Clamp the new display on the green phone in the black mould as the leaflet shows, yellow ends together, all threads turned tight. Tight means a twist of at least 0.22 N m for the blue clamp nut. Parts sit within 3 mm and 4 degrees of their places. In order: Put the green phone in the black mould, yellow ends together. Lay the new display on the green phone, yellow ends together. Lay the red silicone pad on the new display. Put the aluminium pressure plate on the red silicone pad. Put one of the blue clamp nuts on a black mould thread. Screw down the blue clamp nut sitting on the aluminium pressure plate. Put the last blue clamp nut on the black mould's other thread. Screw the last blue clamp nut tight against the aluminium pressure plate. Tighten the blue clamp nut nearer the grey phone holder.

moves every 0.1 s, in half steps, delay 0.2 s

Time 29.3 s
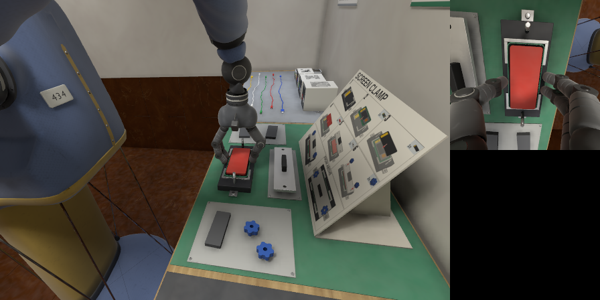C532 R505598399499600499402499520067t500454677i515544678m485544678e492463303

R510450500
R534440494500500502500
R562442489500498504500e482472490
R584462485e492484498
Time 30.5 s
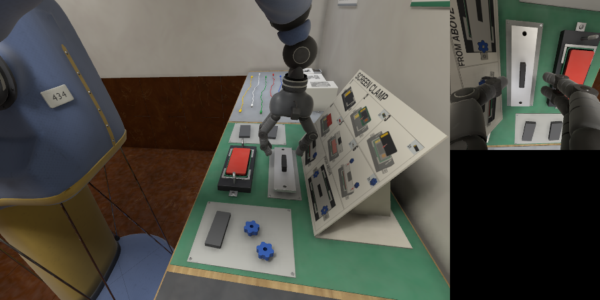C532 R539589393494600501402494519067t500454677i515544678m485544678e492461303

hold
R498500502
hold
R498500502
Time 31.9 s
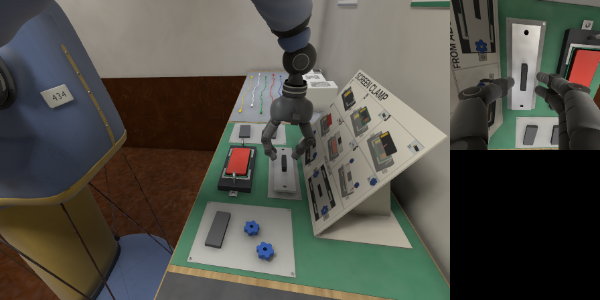C532 R539593393495600501402495519038t500469677i515530678m485530678e493463304

R498508502t500504499i500497499m500497499e504504506
R498510502t500502500i500498500m500498500e504504506
R498510502t500501500e506510504
R498510502t500504499i500497500m500497500e506514502
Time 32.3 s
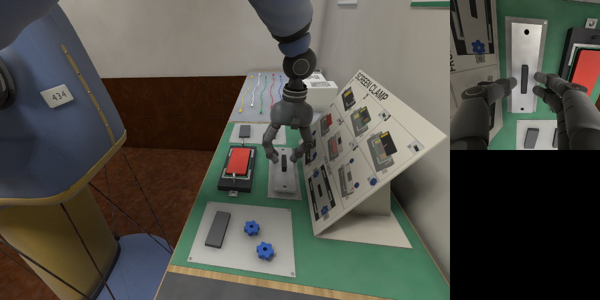C532 R539595393495600501402495519031t500473676i515527678m485527678e493465304

R498510502t500500501i500501500m500501500
R498510502t500503500i500498500m500498500
R498508502t500499501
R498504502t500502499
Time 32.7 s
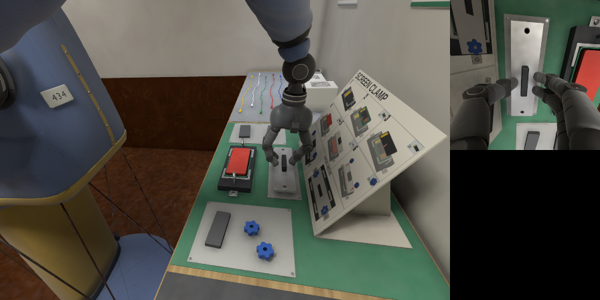C532 R539598393495600501402495519029t500475676i515526678m485526678e494466304

Rt500498500
hold
hold
hold
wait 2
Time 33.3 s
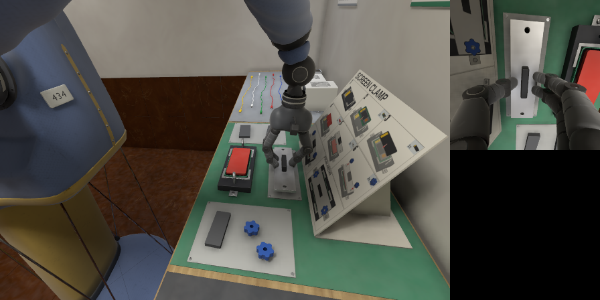C532 R539599393495600501402495519028t500474676i515524678m485524678e494467304

R500496500
hold
R498496502
hold
hold
Rt500505500i500496500m500496500
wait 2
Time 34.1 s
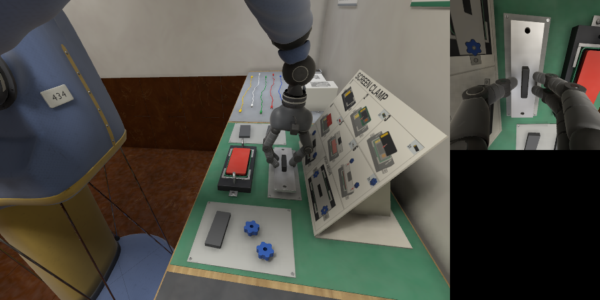C532 R539599392495600501402495519028t500474676i515524678m485524678e494467304

Rt500505500i500496500m500496500
hold
Rt500504500i500496500m500496500
Rt500505500i500496500m500496500
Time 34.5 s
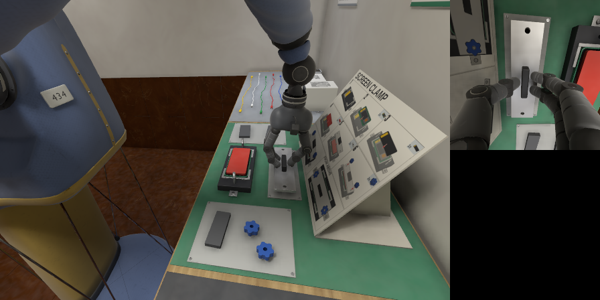C532 R539599392495600501402495519017t500480676i515519678m485520678e494467304

Rt500499500i500496500m500496500
Rt500499500i500496501m500496501
Rt500508497i500496498m500496498
Rt500517493i500491496m500491496
Rt500523489i500486493m500486493
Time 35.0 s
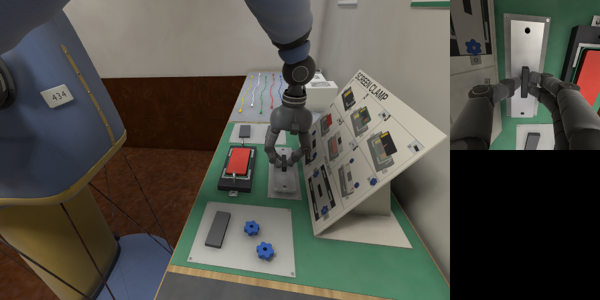C532 R539599392495600501402495519012t500481677i515515678m485516678e494467304

Rt500521490
Rt500520491i500485494m500485494
R498490502
R498476502
R494454504
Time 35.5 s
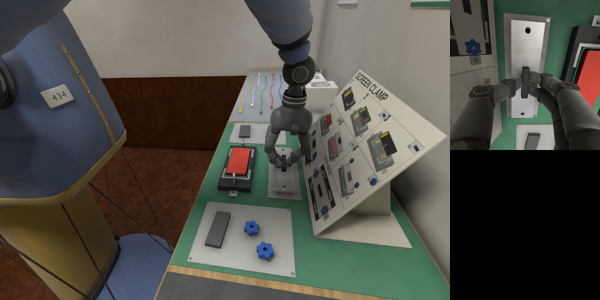C532 R539599392495600501402495519008t500485676i515515677m485515677e494467304

R488428504
R468418508
R440432513e476458490
R418458519e482470490
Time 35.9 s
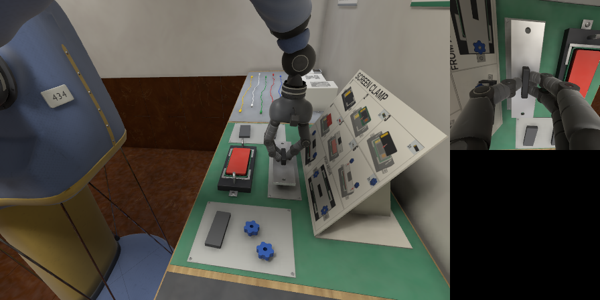C532 R538591393495600501402495519008t500485676i515515677m485515677e492462303

R408480521e490488492
R404496521e494498492
R404502521e498502494
R420508517e502506498
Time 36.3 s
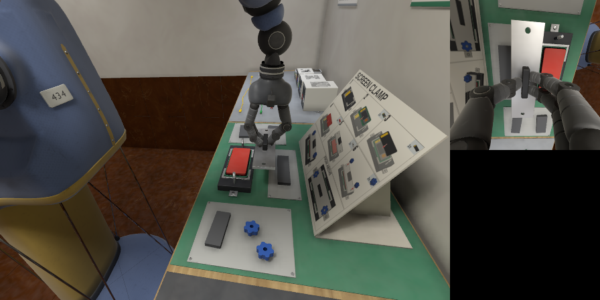C532 R522581396496600501402496519008t500485676i515515677m485515677e487455300

R446520513
R472522508
R488510504
hold
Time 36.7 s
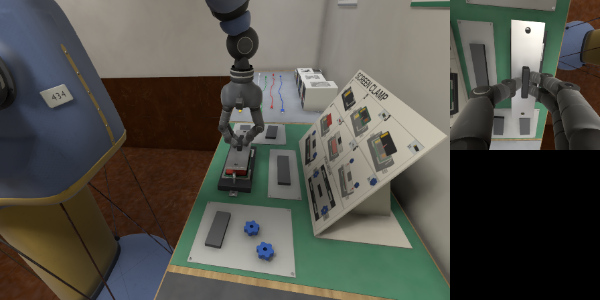C532 R506584399496600501402496519008t500485676i515515677m485515677e487455300

hold
R500508502
R502520502
R502526502
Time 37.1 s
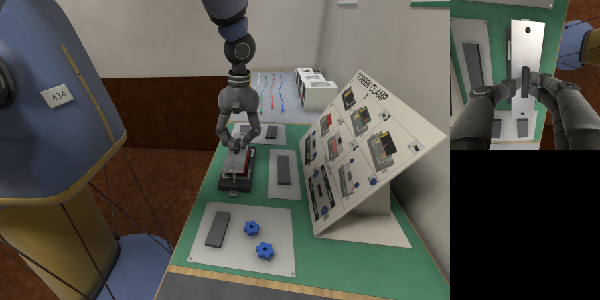C532 R505585399495600501402495519008t500485676i515515677m485515677e488456300

R500526502
R498520502
R496512502
R498504502
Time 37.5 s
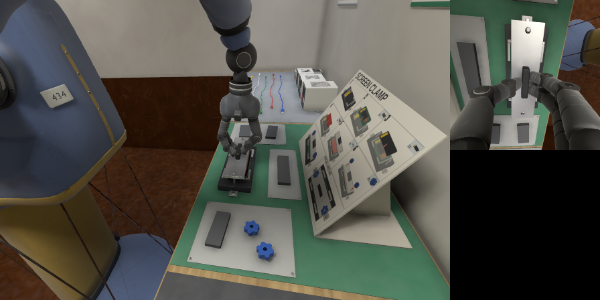C532 R505591399495600501402495519008t500485676i515515677m485515677e490460300

hold
R498496502
hold
R498498502t500515494i500488495m500488495
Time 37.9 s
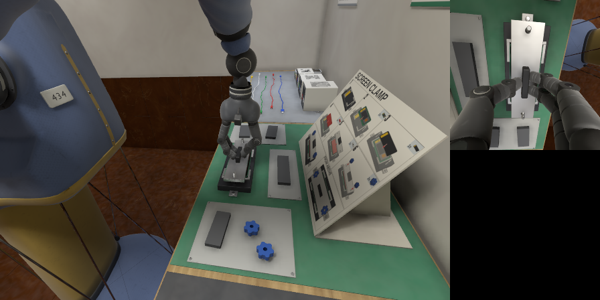C532 R505593399495600501402495519008t500485676i515515677m485515677e491462300

Rt500505498i500496498m500496498
R498500502t500499500i500501500m500501500
Rt500498500i500502500m500502500
R498498502t500497500i500503500m500503500
Rt500496500i500504500m500504500
R498492500t500487500i500512500m500512500
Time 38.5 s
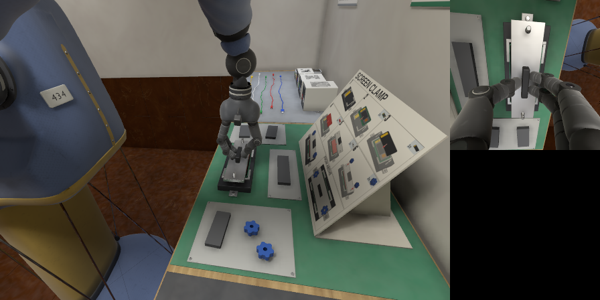C532 R505594399495600501402495519013t500482676i515517678m485517678e491462300

R498472490t500485500i500514500m500514500
R500454474500502500500e474470472
R501458444500506500500
R501474414500508500500
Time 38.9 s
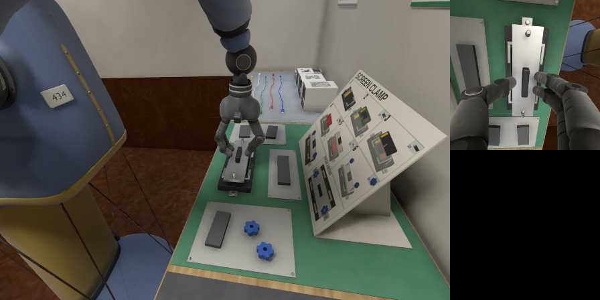C532 R505590398495600501402495520038t500469676i515529678m485529678e490461299

R503490396500508500500
R505498394498508502500e455504411
R505502396498510502500e453504417
R503502398498510500500e449510415
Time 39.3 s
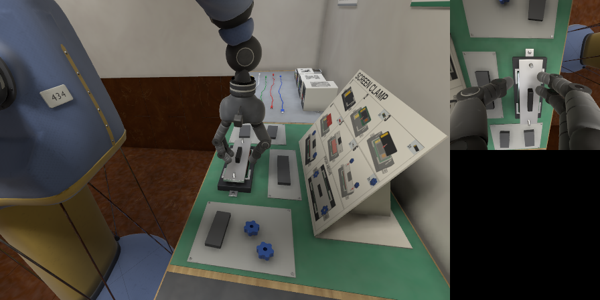C532 R506586378495600502403495525044t500466676i515533678m485533678e481458283

R503500396498508500500e447514415
R503502396498510500500e445516419
R503508398498510500500e445518423
R501516406498508500500e453524433
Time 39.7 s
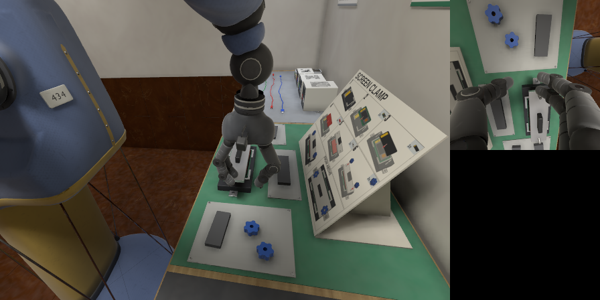C532 R507586355495600502405494532044t500466676i515533678m485533678e470459264

R503526432498506500500e471526454
R500534464
R500524488
hold
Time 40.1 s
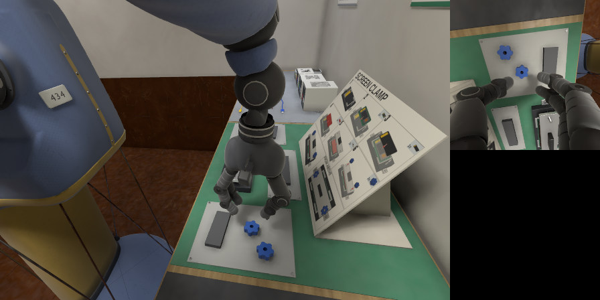C532 R508591337495600502407494537044t500466676i515533678m485533678e460464250

hold
hold
R500520500500502500500
R502544498500504500500
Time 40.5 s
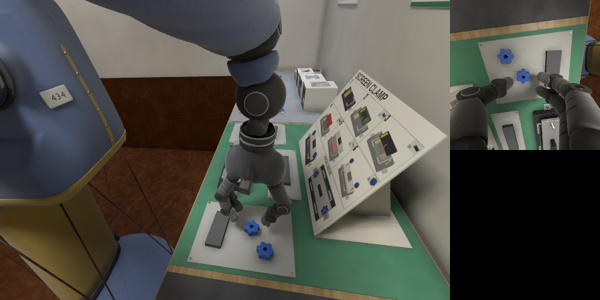C532 R508593336495600502407494537044t500466676i515533678m485533678e460466249

R502544500
R500530502
R500512502
R498502502
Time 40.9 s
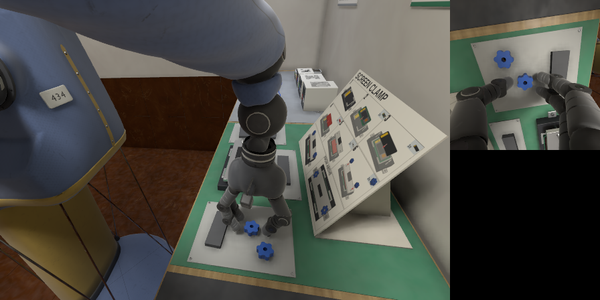C532 R509602336494600502408494539045t500466676i515533678m485533678e462470249

hold
hold
Rt500504500i500497500m500497500
Rt500511500i500489500m500489500
Rt500511500
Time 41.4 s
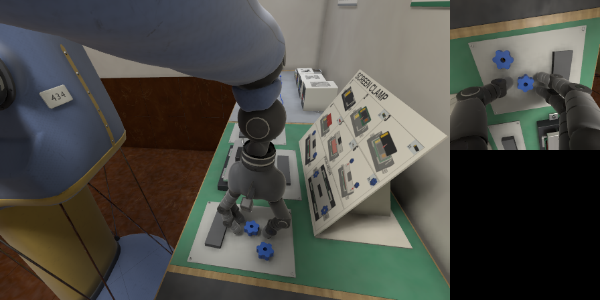C532 R509603336495600502408494538045t500466676i515533678m485533678e463472249

Rt500511500i500489500m500489500
Rt500502500i500499500m500499500
Rt500507497i500496498m500495498
Rt500514494i500491496m500489496
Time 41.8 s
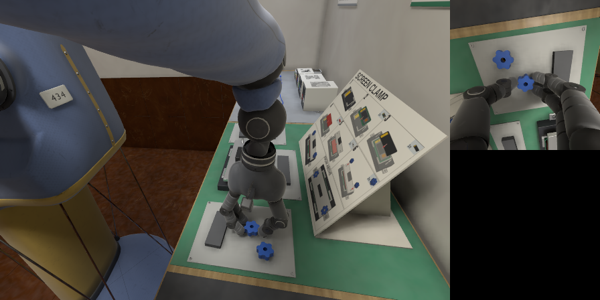C532 R509603336495600502408494538026t500476677i515523678m485524678e463472249

Rt500517493i500488496m500486495
Rm500486495
Rt500518493i500487496m500484495
R498494502
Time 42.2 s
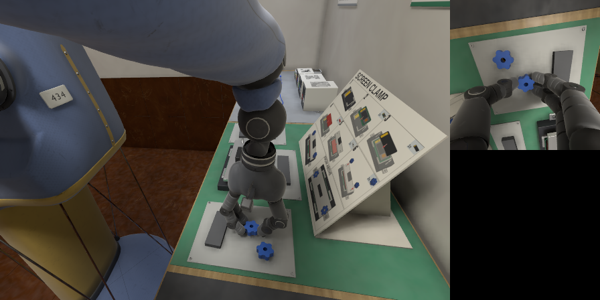C532 R509603336495600502408494538023t500478676i515522677m485524678e463472249

R498480502i500487496m500484495e494488500
R498460504t500519493e488476500
R498432512500494500500m500483494e484462504
R498412524500488500500e486452514
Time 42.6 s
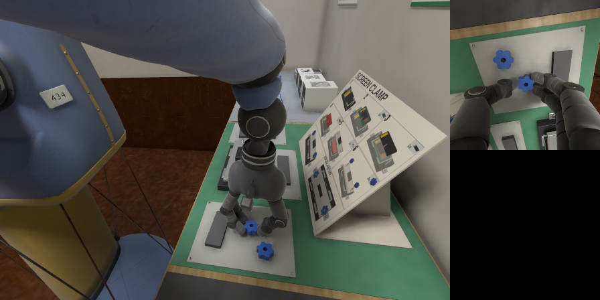C532 R509601336495600502408494539022t500478676i515521677m485524678e462470249

R499422554500482500500
R499448584498476500500
R501474604498472500500e555474579
R501490610500474502500e559482585
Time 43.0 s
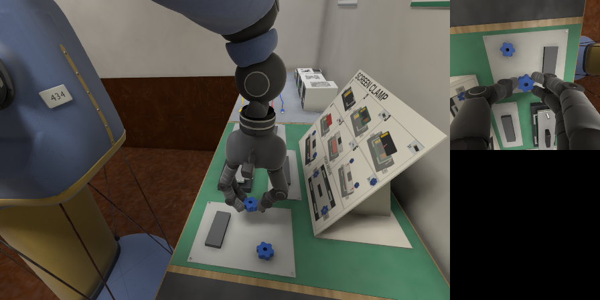C532 R509586341495600502405495531022t500478676i515521677m485524678e460460253

R501496610500474502500e557490585
R499498610502474500500e555494587
R499498610502474500500e551494587
R499498610502474500500e549496593
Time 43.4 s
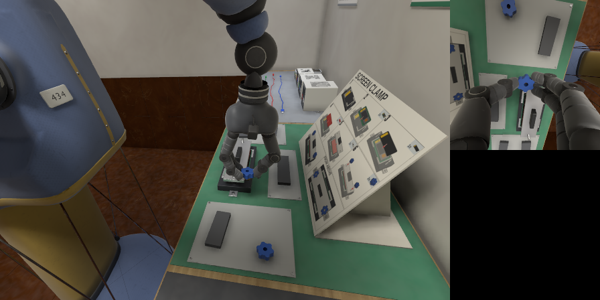C532 R509583364494600499401494511022t500478676i515521677m485524678e473455272

R501498612500474500500e545498595
R501496612500472498500e541498596
R501496610502472498500e535500594
R501496610502474500500e531500596
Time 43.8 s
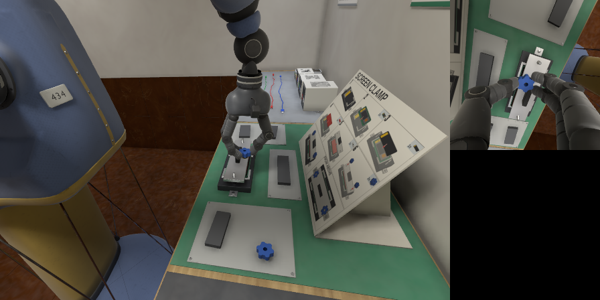C532 R509583388494600498401494492022t500478676i515521677m485524678e484453294

R501500608502478500500e527504598
R499506604500482500500e525508594
R497516578500488500500e523520570
R499524546e518522538
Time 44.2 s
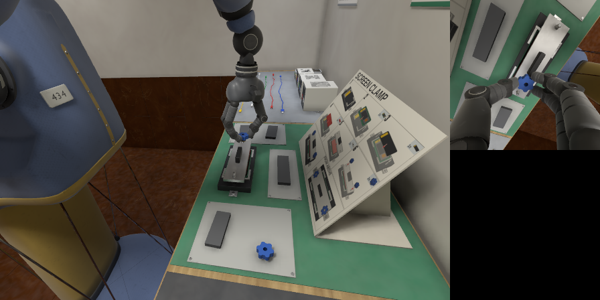C532 R510583411494600497404494473022t500478676i515521677m485524678e490452316

R500518520502500498500
hold
hold
hold
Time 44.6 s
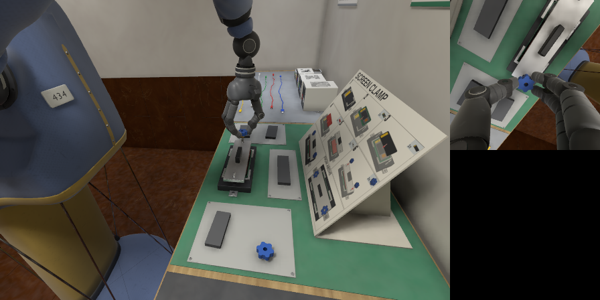C532 R510587423494600497406494468022t500478676i515521677m485524678e494455328

hold
R500512502
R500522500502500500500
R500522500
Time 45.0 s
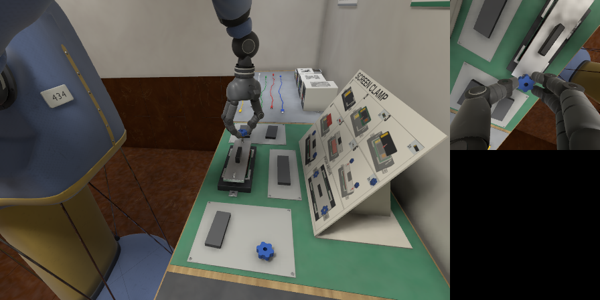C532 R510587423495600497406494468022t500478676i515521677m485524678e494455327

R500516500500506500500
R498508502500540500500
R498502500500574500500e510532474
R498500498500590500500
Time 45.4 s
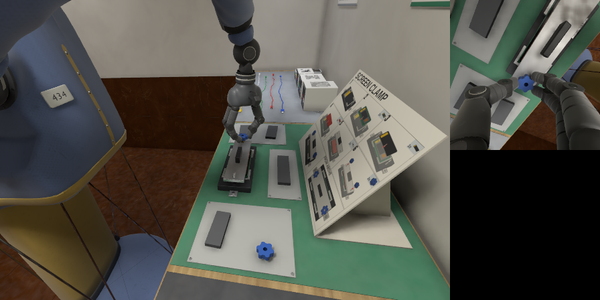C532 R510592423494600498405494469022t500478676i515521677m485524678e496459327

R496500498500594500500
R496500498500596500500e510540468
R496500498500588500500
R496500500500554500500
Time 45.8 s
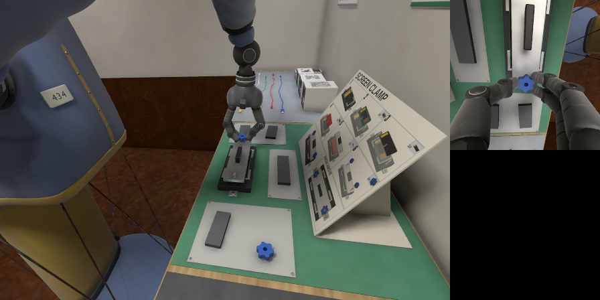C532 R510592423495600502405494529022t500478676i515521677m485524678e498466320

R498500500500520500500
hold
hold
Rt500509496i500494498m500491497
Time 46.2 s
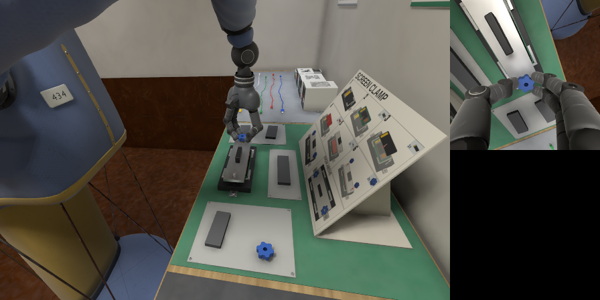C532 R510592422496600505425494566022t500478676i515521677m485524678e499470316

Rt500501500i500499500m500499500
R498498500t500499500i500501500m500501500
Rt500497500i500502500m500502500
R498500502498500500500t500496500i500503500m500503500
Rt500491500i500508500m500508500
Rt500491500i500511500m500509500
Ri500508500m500505500
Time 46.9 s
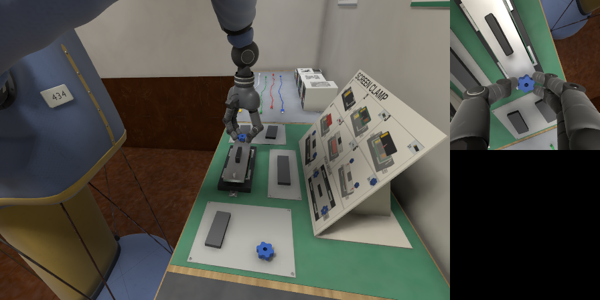C532 R510592422496600504425494566028t500475676i515524677m485527678e499470317

Rt500497500m500501500
Ri500501501
hold
hold
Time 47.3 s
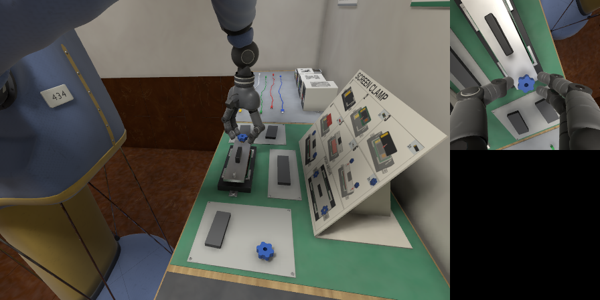C532 R510592422496600504425494566045t500466676i515534678m485534678e499470317

R488494510
R474490514
R454492507500496500500e498494502
R440496501500492500500e496492496
R440498513500490502500
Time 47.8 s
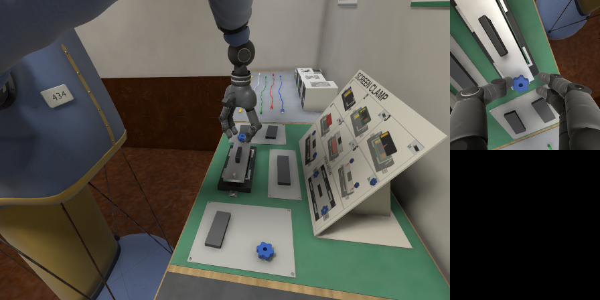C532 R506591424496600504425494565047t500464677i515534678m485533678e499469318

R454500533500490502500t500506500
R485500548500492500500t500506500
R515500550500490500500
R544500537500490502500t500502500
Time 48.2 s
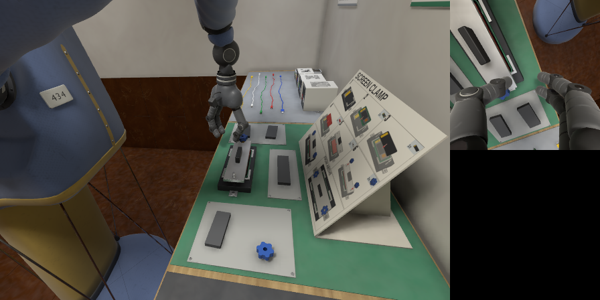C532 R496591427496600503421494560047t500464677i515534678m485533678e499468321

R560502515500490502500t500498500
R556500489502490500500t500494501e498498488
R538500464502490498500t500490502
R507500448500492498500t500489502
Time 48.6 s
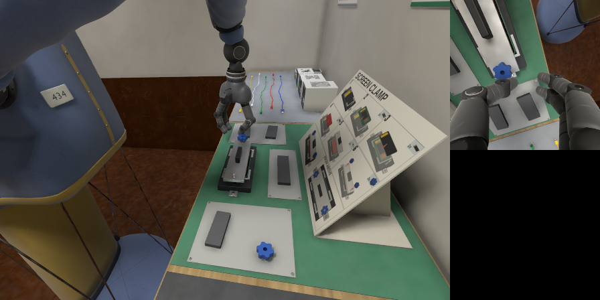C532 R505591433494600503417494555037t500474675i515534678m485533678e500469328

R473500446500492500500t500490502
R446500459500492500500t500496500
R436500483500492500500t500501500
R444500511498490500500t500504499
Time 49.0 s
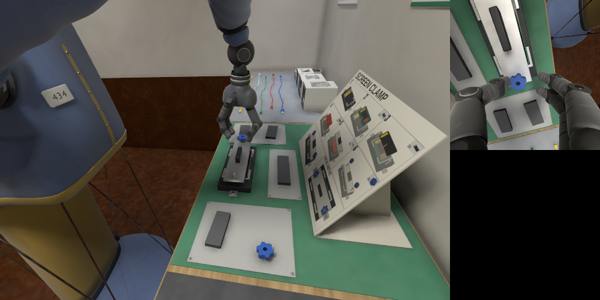C532 R505591423495600503413494549051t500460678i515534678m485533678e498467320

R462500534498490502500t500506499e506496532
R491500550500490502500t500507499e507500544
R523498554502490500500t500506499e507504544
R548500539500490500500e506504532
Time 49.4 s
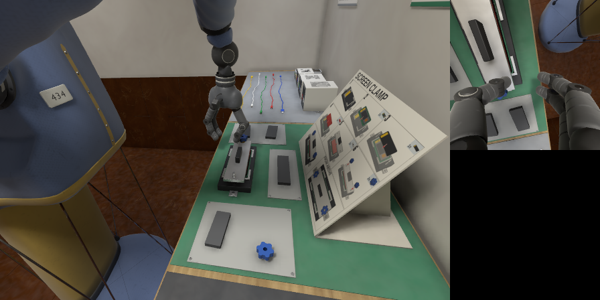C532 R495591425495600502410494543048t500463677i515534678m485533678e498466321

R560500515500490500500e502502514
R552500485500490500500t500493502
R532500462502490500500t500491503
R503500444500492500500t500489503
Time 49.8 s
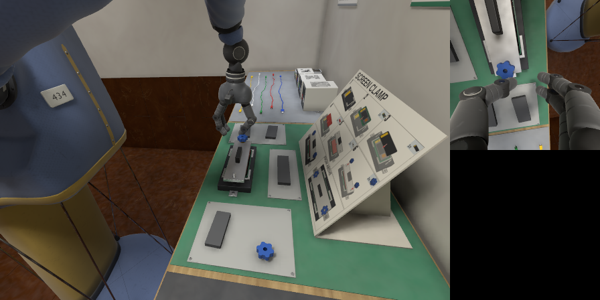C532 R504592432494600502407494537038t500473675i515534678m485533678e499466328

R471500442500492500500t500493502
R449498457500492500500t500499500
R438498483500492500500t500503499
R448500513498492500500t500506499e502494514
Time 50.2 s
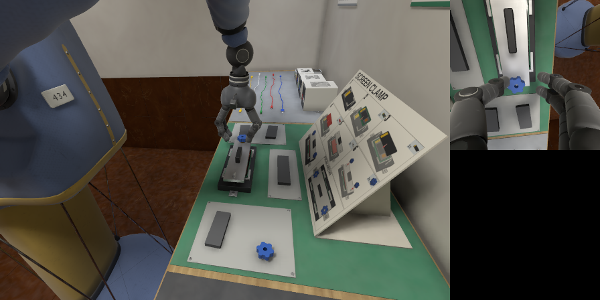C532 R504592421494600502405494530053t500458678i515533678m485533678e497465320

R468500538498490500500t500507499e506496538
R497500554500490500500t500507499e509502546
R527500554500490502500t500503499e509506546
R550500537500488502500e506504532
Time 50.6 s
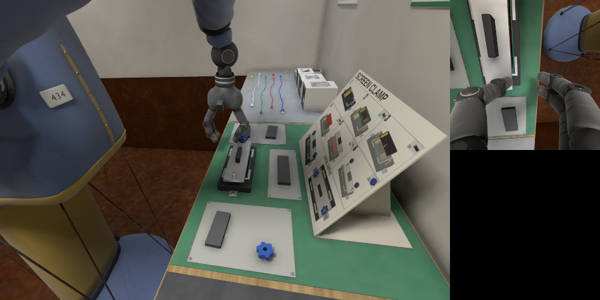C532 R495592424495600501403495524045t500466677i515534678m485533678e497464321

R558502515500488500500t500494501
R548500483502490498500t500491503
R528500458502492500500t500490503
R499498442500492500500t500492502
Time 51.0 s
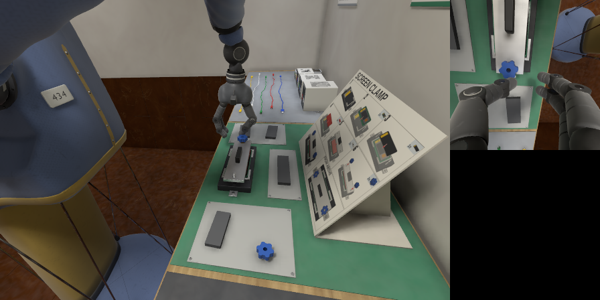C532 R504592430494600500402494516039t500472675i515533678m485533678e498464329

R469498444500492500500
R448498461500492500500e490492462
R442500485500492500500t500505499
R452500517498490500500t500507499
